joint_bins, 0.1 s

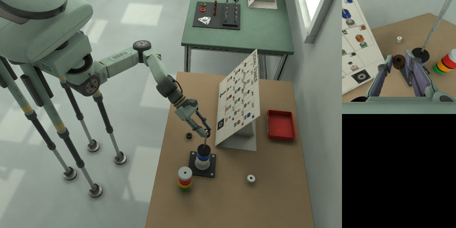R joints -83 80 82 128 128 56 -42, 786 92 161, 83 -14 -54, -17 -99 -1, 30. Torso joints 616. Base. Camera 1019 -577 1147, -32 53 -78, 87 49 -2

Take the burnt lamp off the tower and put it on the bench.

122 122 138 126 134 120 133 54 128 128 128 128
